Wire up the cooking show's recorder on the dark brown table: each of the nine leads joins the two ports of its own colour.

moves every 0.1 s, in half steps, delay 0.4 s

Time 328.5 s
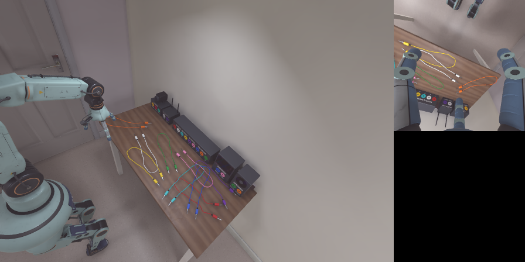C546 R414690409500600500438500578142t500418647i571541647m429541647e368601341

hold
B504498501
B513494503
B525488506
B537482509
B547478511
B553476513
B555475513
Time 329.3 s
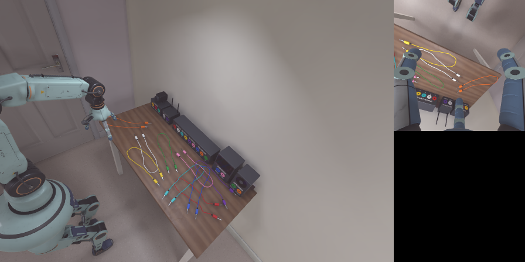C546 R417689410501600500437500578142t500418647i571541647m429541647e370601342

B555474513
B551476512
B543480511
B533484508
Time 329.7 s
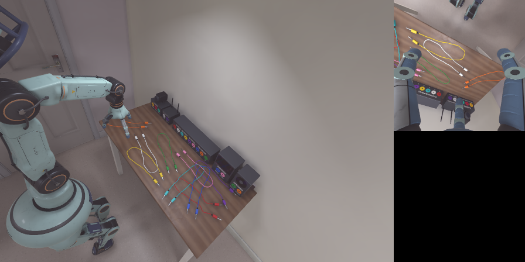C546 R437689418500600500435500576142t500418647i571541647m429541647e390601347

B521490505
B510495502
hold
hold
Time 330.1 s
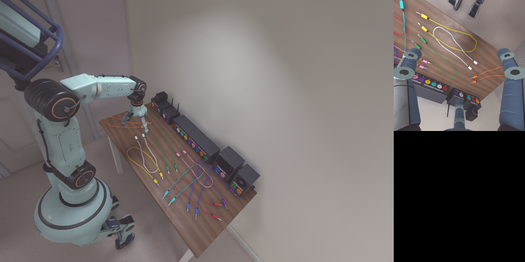C546 R456690425500600500432500574142t500418647i571541647m429541647e414601353

hold
hold
hold
hold
